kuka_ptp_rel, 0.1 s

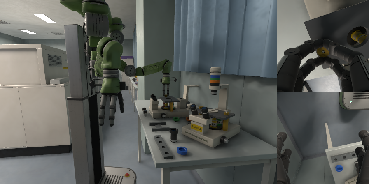R joints 59 -50 83 78 124 142 -25, 233 -446 1007, 0 0 -100, 0 100 0, 126, tips 18 -74 147, 18 74 147, -18 74 147, -18 -74 147. L joints 11 -17 63 59 131 133 -155, 476 275 958, 0 0 -100, -9 -100 0, 0, tips 19 5 145, 18 -5 146, -18 -3 144, -18 6 148. Torso joints 831. Base. Camera 410 -980 1195, -14 98 -17, 99 14 -2

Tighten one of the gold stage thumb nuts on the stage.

R: PTP_REL {A1 -0.09, A2 0.04, A3 -0.02, A4 -0.02, A5 -0.03, A6 0.01, A7 0.07}
L: PTP_REL {A1 -0.02, A2 0.95, A3 -1.95, A4 1.68, A5 -0.83, A6 1.23, A7 11.72}
L: GRIP(3.6)
L: SET_thumb({thumb_x 0.8, thumb_y 7.2, thumb_z 2.0})
L: SET_index({index_x 0.0, index_y -10.1, index_z 3.0})
L: SET_middle({middle_x 0.0, middle_y -9.0, middle_z 3.0})
L: SET_ring({ring_x 0.0, ring_y 11.3, ring_z 4.0})
